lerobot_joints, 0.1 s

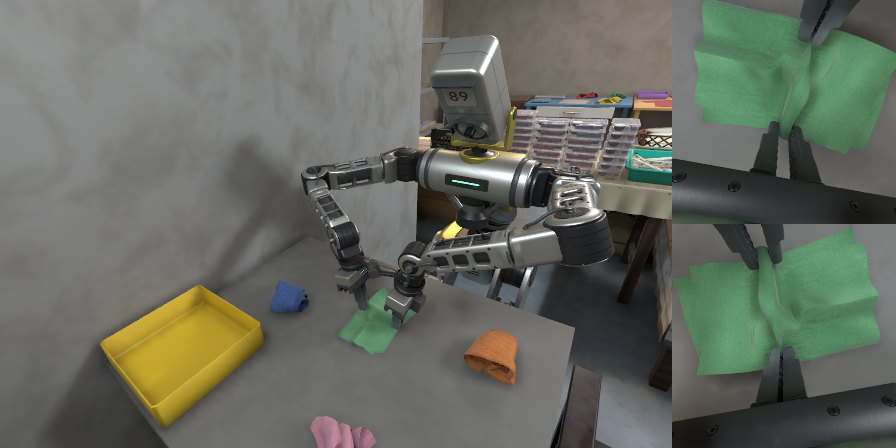R joints 86 44 -99 107 90 -69 -32, 417 -125 28, -1 21 -98, 100 8 0, 2. L joints 98 16 -113 97 97 -56 -7, 412 -17 28, 1 -20 -98, -100 -8 1, 13. Torso joints 332. Base. Camera 943 330 637, -63 -63 -45, -68 73 -8
{"right_j1.pos": 86.1, "right_j2.pos": 43.8, "right_j3.pos": -99.2, "right_j4.pos": 107.0, "right_j5.pos": 90.1, "right_j6.pos": -69.0, "right_j7.pos": -32.1, "right_grip.pos": 2, "left_j1.pos": 97.9, "left_j2.pos": 15.6, "left_j3.pos": -113.5, "left_j4.pos": 97.3, "left_j5.pos": 97.4, "left_j6.pos": -56.4, "left_j7.pos": -7.5, "left_grip.pos": 12, "t1.pos": 332.2, "forward.pos": 0.0, "left.pos": 0.0, "turn_left.pos": 0.0}

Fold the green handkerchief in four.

{"right_j1.pos": 85.3, "right_j2.pos": 43.7, "right_j3.pos": -99.5, "right_j4.pos": 106.7, "right_j5.pos": 89.4, "right_j6.pos": -68.2, "right_j7.pos": -32.2, "right_grip.pos": 3, "left_j1.pos": 97.0, "left_j2.pos": 15.5, "left_j3.pos": -114.0, "left_j4.pos": 97.2, "left_j5.pos": 96.4, "left_j6.pos": -55.7, "left_j7.pos": -7.2, "left_grip.pos": 9, "t1.pos": 332.2, "forward.pos": 0.0, "left.pos": 0.0, "turn_left.pos": 0.0}
